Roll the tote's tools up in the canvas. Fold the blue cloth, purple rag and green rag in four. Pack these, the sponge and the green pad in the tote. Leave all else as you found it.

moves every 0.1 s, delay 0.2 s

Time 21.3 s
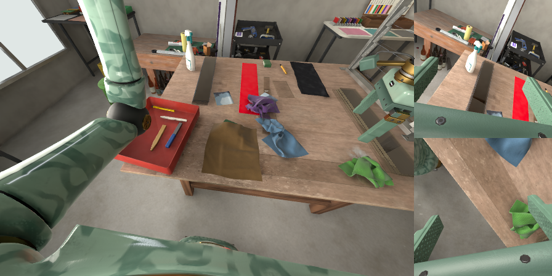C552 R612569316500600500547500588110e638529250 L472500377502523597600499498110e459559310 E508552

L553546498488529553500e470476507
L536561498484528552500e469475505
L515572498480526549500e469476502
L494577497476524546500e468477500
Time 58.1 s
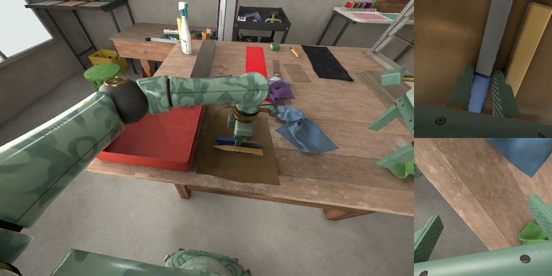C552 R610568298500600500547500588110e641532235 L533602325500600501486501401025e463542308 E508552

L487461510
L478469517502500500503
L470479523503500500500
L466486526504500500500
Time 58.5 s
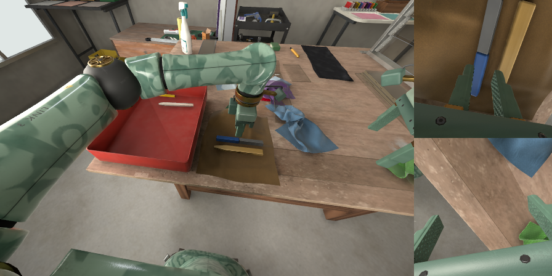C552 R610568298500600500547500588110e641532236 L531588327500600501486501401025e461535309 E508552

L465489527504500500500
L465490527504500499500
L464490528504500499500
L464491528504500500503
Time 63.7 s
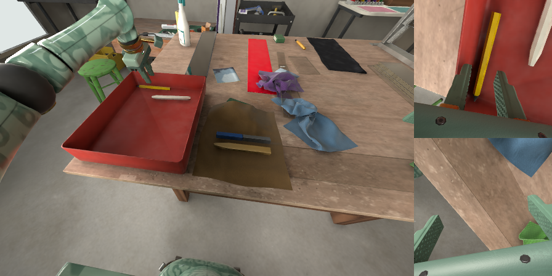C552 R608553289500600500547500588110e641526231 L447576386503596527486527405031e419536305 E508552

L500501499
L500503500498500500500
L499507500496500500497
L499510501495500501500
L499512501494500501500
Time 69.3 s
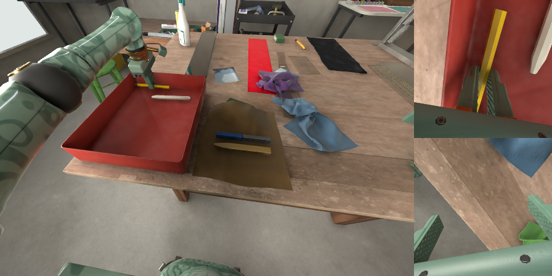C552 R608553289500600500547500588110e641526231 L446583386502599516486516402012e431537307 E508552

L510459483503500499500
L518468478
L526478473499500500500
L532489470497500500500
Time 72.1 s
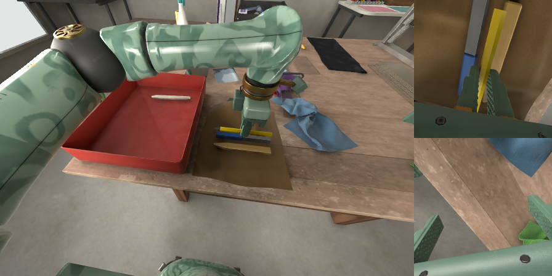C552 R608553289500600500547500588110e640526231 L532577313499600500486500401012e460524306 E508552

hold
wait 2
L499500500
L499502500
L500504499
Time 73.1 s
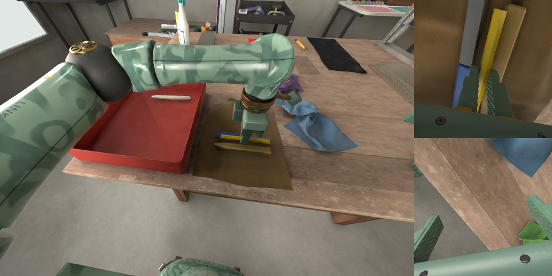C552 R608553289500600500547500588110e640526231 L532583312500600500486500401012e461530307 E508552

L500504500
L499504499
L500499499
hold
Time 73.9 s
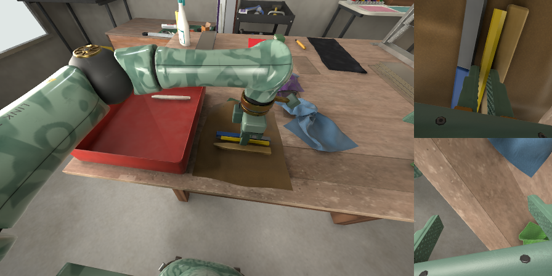C552 R608553289500600500547500588110e641526231 L533585313500600500486500401012e461531307 E508552

L499500500500500500510
L499500499500500500508
hold
hold
hold
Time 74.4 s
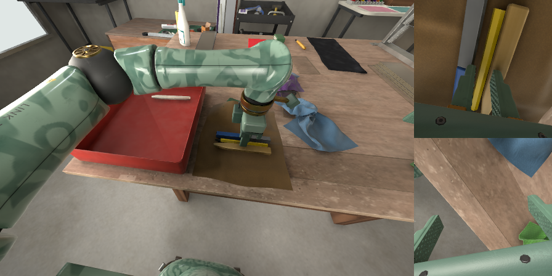C552 R608553289500600500547500588110e641526231 L532585313500600500486500401020e461531307 E508552

hold
hold
L499490500
L499479500500500500505
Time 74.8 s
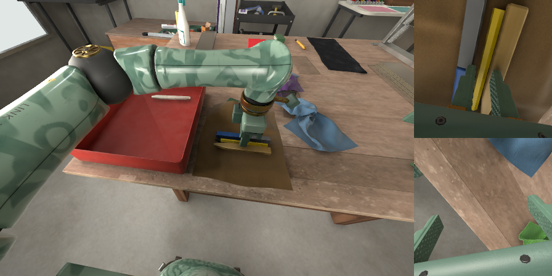C552 R608553289500600500547500588110e641526231 L532585312500600501486500401020e461531307 E508552

L496466503
L491461506499500500504
L481466516
L472476524500501500503
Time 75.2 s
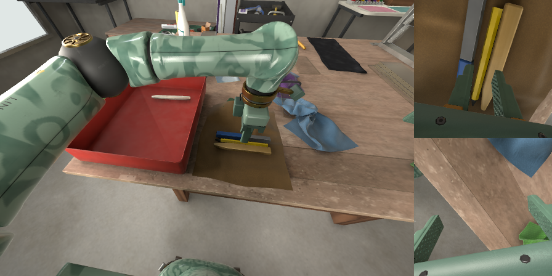C552 R608553289500600500547500588110e640526231 L532577313500600500486500401025e460525307 E508552

L466485529
L465490530500501501503
L464491531500501501500
L464491531500501501504
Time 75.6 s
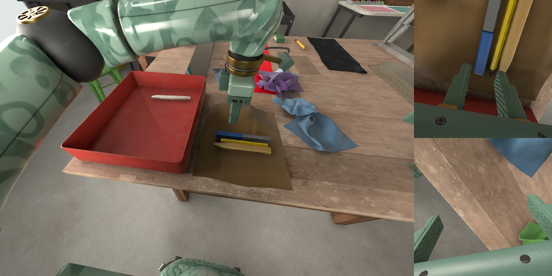C552 R608553289500600500547500588110e641526231 L522566322500600500485500401032e451520307 E508552

L464492531500501500500
L464493531500501500500
L464495531
L464498531500501501500
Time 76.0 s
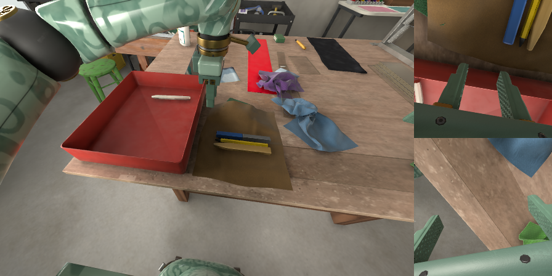C552 R608553289500600500547500588110e641526231 L507563335500600500483500401039e441520307 E508552

L464501531
L464503531501501500500
L464504531501501500500
L465505530501501500500
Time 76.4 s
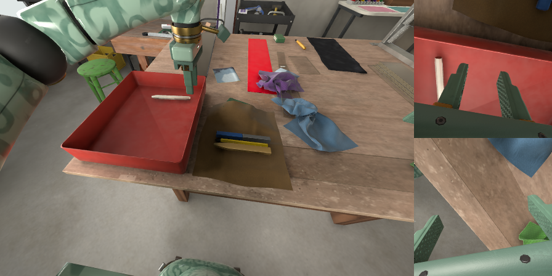C552 R608553289500600500547500588110e641526231 L492562348500600499482499402039e435522307 E508552

L465507530501501501500
L466510530501502501500
L472520525
L479528519
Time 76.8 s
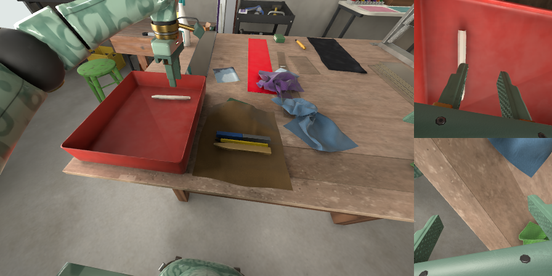C552 R608553289500600500547500588110e641526231 L475565362500600499480499402039e432526307 E508552

L488530511
L496525504
L500514500
hold
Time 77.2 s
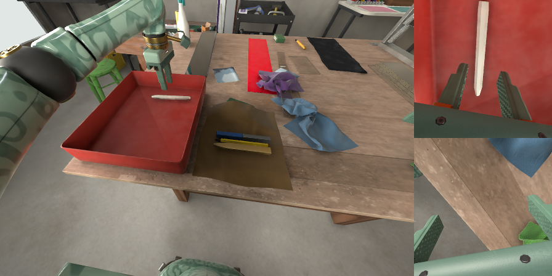C552 R608553289500600500547500588110e641526231 L468574369500600499479499402039e432532308 E508552

L500500499500500499500
hold
hold
L501502500500498500500
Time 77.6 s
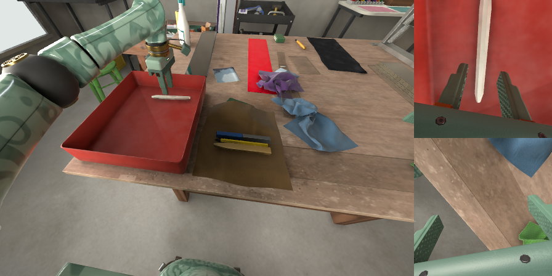C552 R608553289500600500547500588110e641526231 L467578369500600500479500402039e431534308 E508552

L501506500500497500500
L502511499500495500500
L502514499500494500497
L501515500501493500500
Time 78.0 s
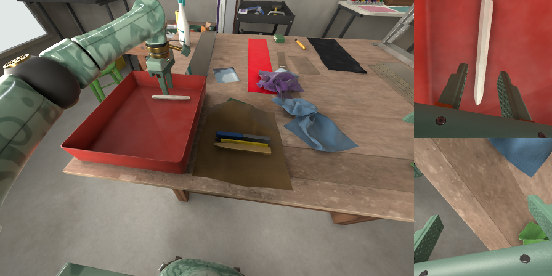C552 R608553289500600500547500588110e641526231 L468580369500600499481499402039e432535308 E508552

L501515500501493500500
L501512500500494500500
L501509499500495500500
hold
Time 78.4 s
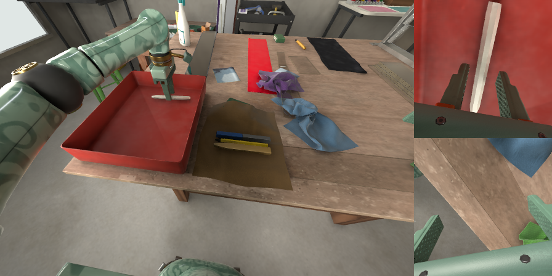C552 R608553289500600500547500588110e641526231 L468586369500600500491500400036e431538307 E508552

hold
hold
hold
L500500500500500500494
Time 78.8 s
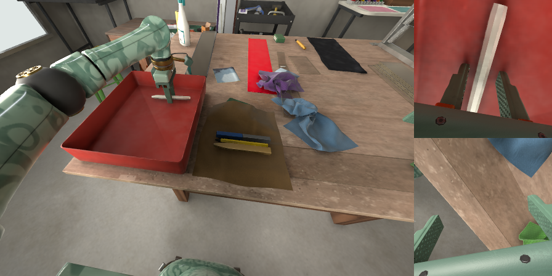C552 R608553289500600500547500588110e641526231 L469589369500600500495500400036e431539307 E508552

hold
L500499499500500500494
hold
L499499499500500500494
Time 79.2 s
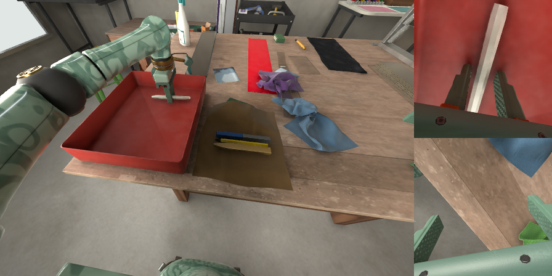C552 R608553289500600500547500588110e641526231 L469589369500600500495500400024e432539307 E508552

hold
L500500500500500500494
hold
L500499499500500500495
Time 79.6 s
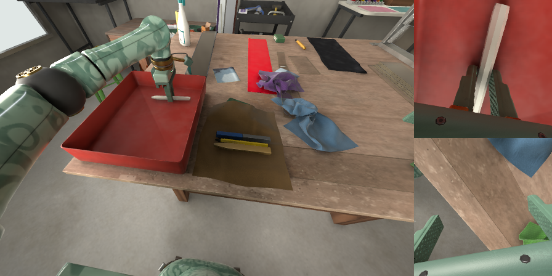C552 R608553289500600500547500588110e641526231 L468589369500600500495500400015e431539307 E508552

L500499499
L500499500500500500495
L500499500500500500504
hold
hold
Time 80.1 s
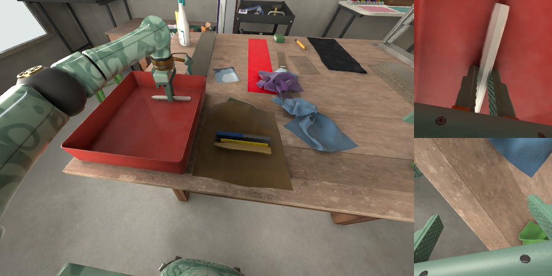C552 R608553289500600500547500588110e641526231 L469589369500600500495500400015e432539308 E508552

hold
L500490497
L501479495500501500500
L502466493
L502459492500501500500
L504456489500501500500
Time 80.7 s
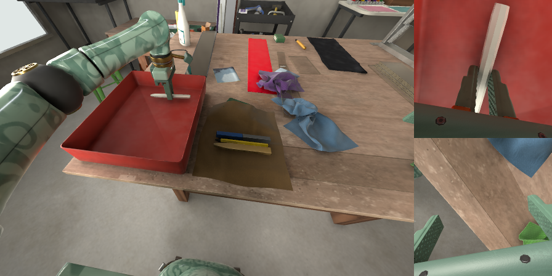C552 R608553289500600500547500588110e641526231 L469583368500600500494500400015e430535307 E508552

L508458485500501500500
L517467479500501500500
L525478473500501500500
L531489469500502500500
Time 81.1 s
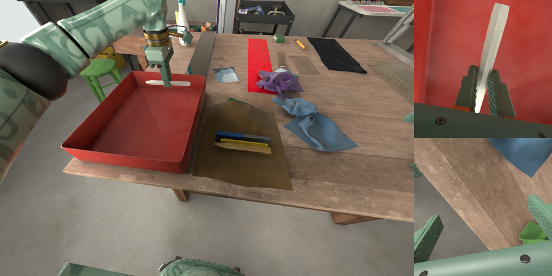C552 R608553289500600500547500588110e641526231 L471568364500600501493501400015e429528307 E508552

L533495467
L534498467499501500500
L535499466499501500500
L535499466
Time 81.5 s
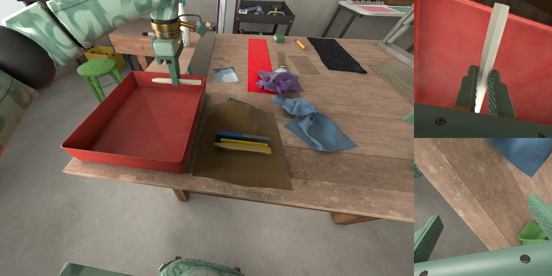C552 R608553289500600500547500588110e641526231 L482562353500600501491501400015e429523306 E508552

L534499467499502499500
L534498467
L534499467
L534500467500501500500
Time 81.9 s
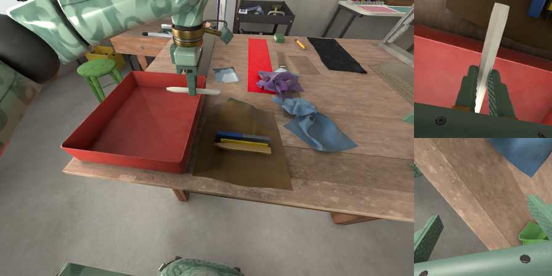C552 R608553289500600500547500588110e641526231 L497561339500600501490501401015e434520307 E508552

L534502468
L535506470500502500500
L536510473e529507501
L536515475e531512501
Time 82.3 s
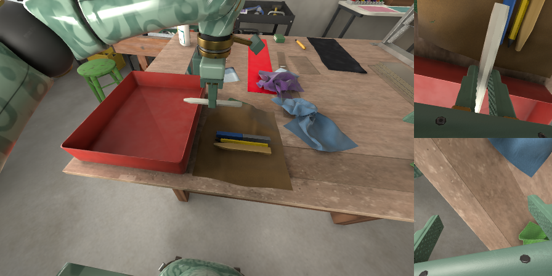C552 R608553289500600500547500588110e641526231 L513562324499600501488501401015e445517307 E508552

L535520478500501499500e529513500
L530526481
L523531485500501499500
L513529491
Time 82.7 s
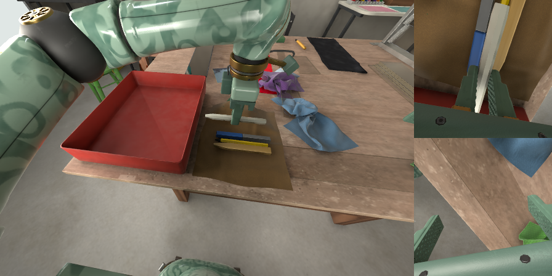C552 R608552289500600500547500588110e640526231 L526568316499600501486500401015e455520307 E508552

L504524497
L500513499
hold
L500499500
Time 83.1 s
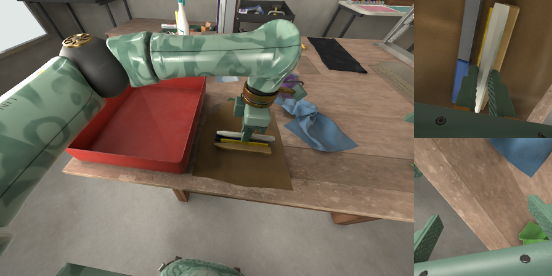C552 R608552289500600500547500588110e641526231 L532580312500600500486500401015e461529307 E508552

hold
L499500500
L499501499
L500503499
L500504500
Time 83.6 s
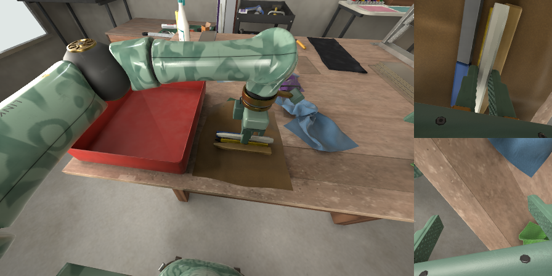C552 R608552289500600500547500588110e640526231 L532581312500600501486501401015e460529307 E508552

L500504500
L500503499
L500503499
L500503499
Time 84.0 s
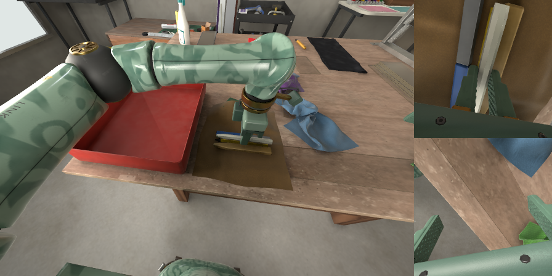C552 R608552289500600500547500588110e640526231 L532582312500600501486501401015e460530307 E508552

L499504500
L499504500
L500503499
L500503499
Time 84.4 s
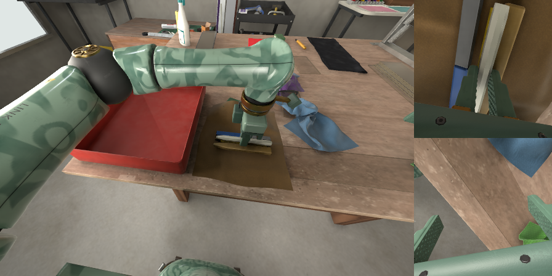C552 R608552289500600500547500588110e640526231 L532584312500600501486501401015e460531307 E508552

L500503499
L500499500
hold
hold
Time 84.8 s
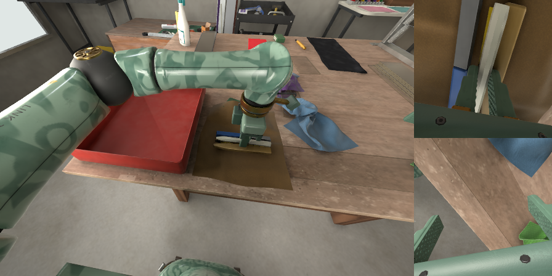C552 R608552289500600500547500588110e641526231 L532585312500600501486501401015e460532307 E508552

hold
hold
hold
L500500499500500500510
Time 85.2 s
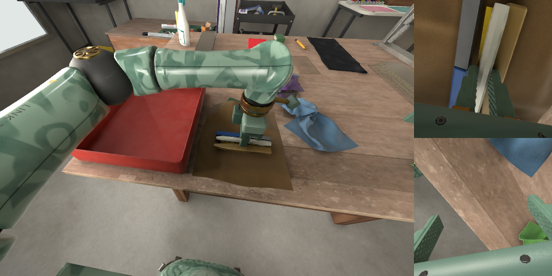C552 R608552289500600500547500588110e641526231 L532585312500600501486501401015e461531307 E508552

L500500499500500500506
hold
hold
hold
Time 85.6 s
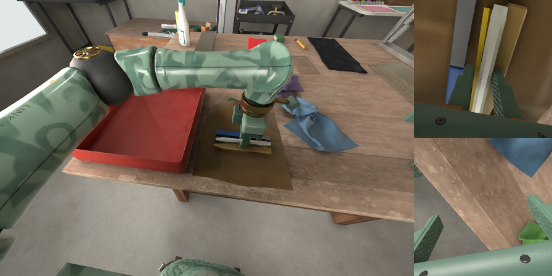C552 R608552289500600500547500588110e640526231 L532585312500600501486500401021e461531307 E508552

hold
hold
R492501498500498500493 L499493500
R484504496500495500479e499497503 L499485500500500500503
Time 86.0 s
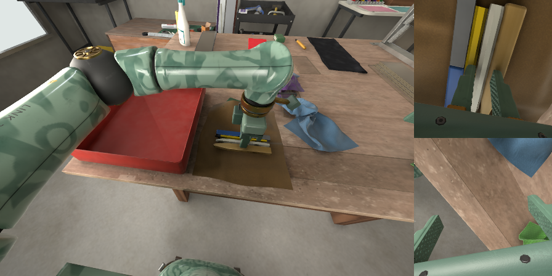C552 R608552289500600500547500588110e640526231 L532585312500600501486500401021e461531307 E508552

R474507494500492500500e498497506 L498477499
R468509493500490500488e498500509 L496473498
R464510493500490501500e496500514 L493475495
R464510494500491501492 L490481491499500499504
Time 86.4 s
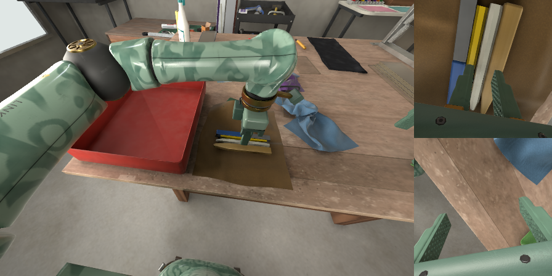C552 R601555288500600500540500592077e640525233 L532578312500600501486501401024e460526307 E508552

R464510495500493501500 L487488487
R463510496500494500493 L485492485
R463510496500495500500 L483496483
R463510496500496501492 L481498482500500501503
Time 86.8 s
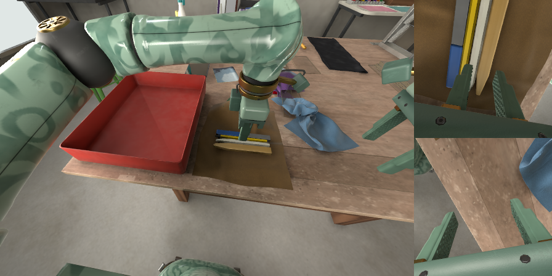C552 R588558286500600500530500596069e638525239 L528571308501600500485500401028e456522307 E508552

R464510496500496501500 L480500481
R464510496500496501492 L481500481
R464511496500496500500 L481499480
R464511496501496500493 L481499480499500500503
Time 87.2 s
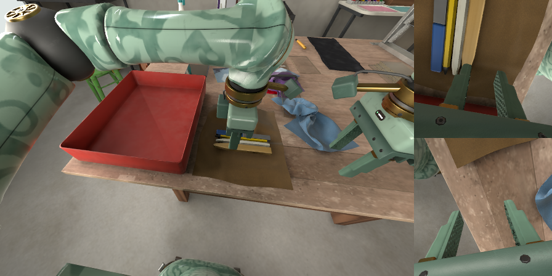C552 R572563284500600500523500597054e633524250 L521570301500600500485500401031e449519307 E508552

R463510496501496501500 L480500480
R464510496500496501496 L481500481
R471508497 L484499484
R479506498500498500500 L488499489
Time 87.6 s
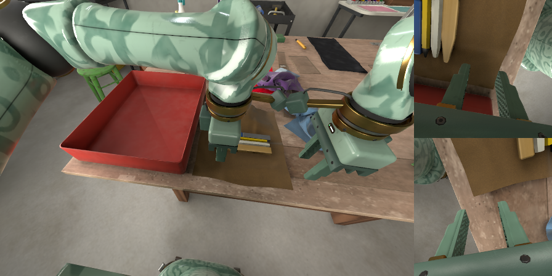C552 R557567283500600500518499598039e625524262 L513570293501600500486500401034e442517307 E508552

R489503499 L494500493
R496500499500499501500
R500499499
hold
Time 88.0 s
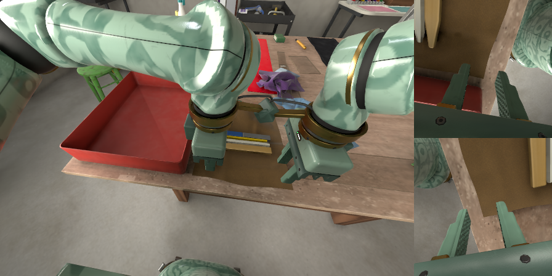C552 R548570282501600500514500599035e618524270 L508570288501600500486500401034e438516306 E508552

L500499500
hold
R500502500500500500496 L500501500501500500497
R500505500 L501505499
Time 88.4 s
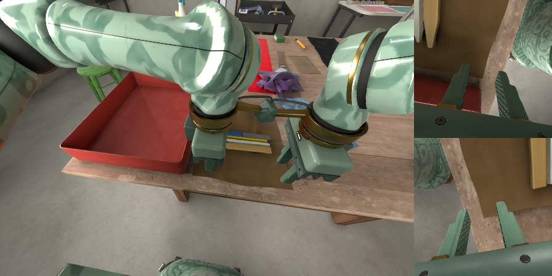C552 R548570282500600500514500599035e619524269 L508570288500600499486499401034e438516306 E508552

R499510499500500500487 L501510499500500500494
R499515499e499515503 L501515499e503515502
R498517500500500500478 L501517499500500500494e503517503
R498518500 L502518499
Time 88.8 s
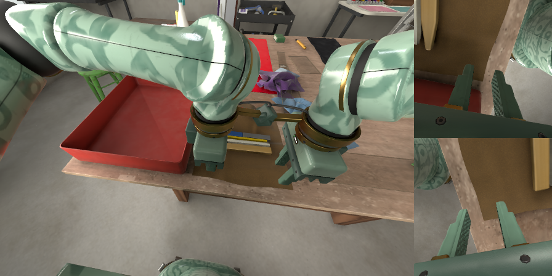C552 R548575282500600500514500599035e618528270 L508574288500600500486500401025e439519307 E508552

R498518500501500500487 L502518499500500500494
R499518499 L502518499
R499516499500500500495 L501516499501500500496
R499513499 L501512499
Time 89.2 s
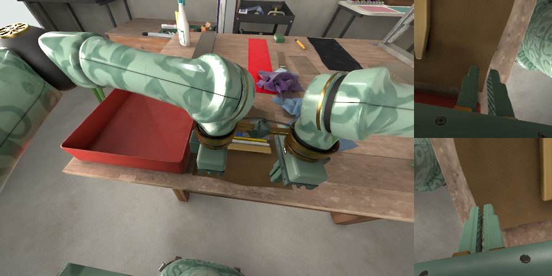C552 R547582283500600500514500599004e618533271 L509582288500600500486500401013e440524308 E508552

R499508500 L501507499500500500497
L500503499
hold
hold
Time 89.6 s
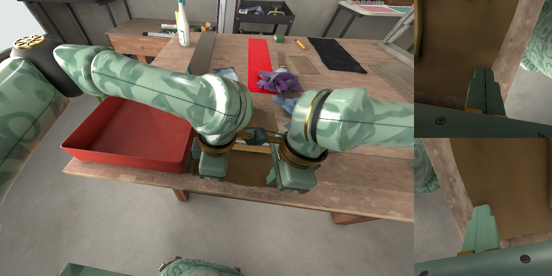C552 R547587283500600500514500599000e618538271 L510586288500600500486500401000e441528308 E508552

hold
hold
hold
R500499499
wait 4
R500500499 L500501500
R500501499
L500501499
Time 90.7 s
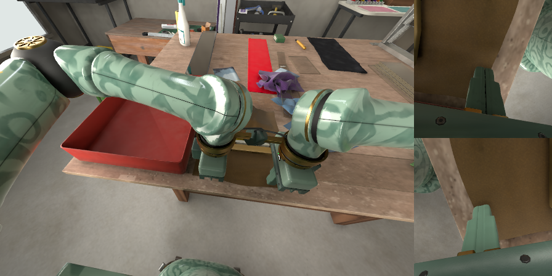C552 R547587283500600500514500599000e618538271 L509587288500600500486500401000e441528308 E508552

R500501500 L500501499
R499501500 L500501499
L500501500
R500501499 L500501500
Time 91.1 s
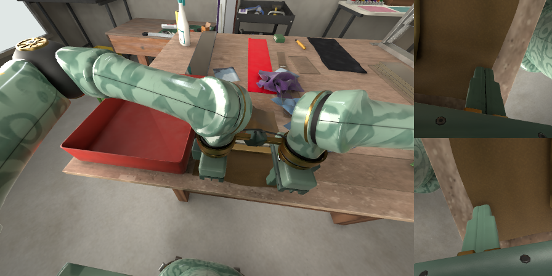C552 R547587283500600500514500599000e618538271 L510587288500600500486500401000e441529308 E508552

L500501499
R500501499 L500501499
L500501499
R500501499 L499501499
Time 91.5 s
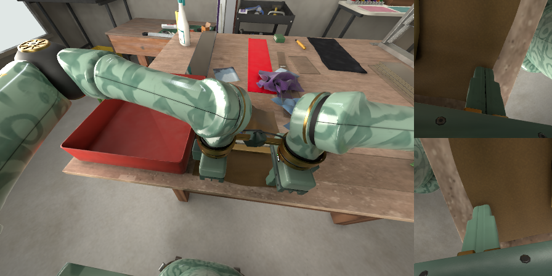C552 R547588283500600500514500599000e618538271 L510588288500600500486500401000e441529308 E508552

R500501500 L500501499
L500500500
hold
hold
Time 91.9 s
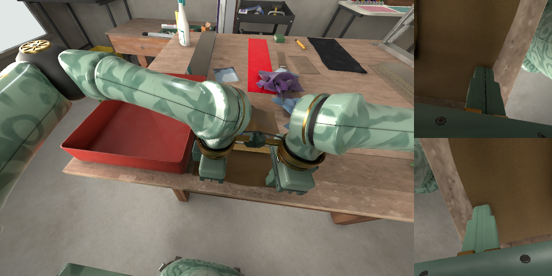C552 R547588283500600500514500599000e618539271 L510588288500600500486500401000e441530309 E508552

hold
L500500499
R500500499 L500501499
R500501499
L500501500
R500501499 L500501500
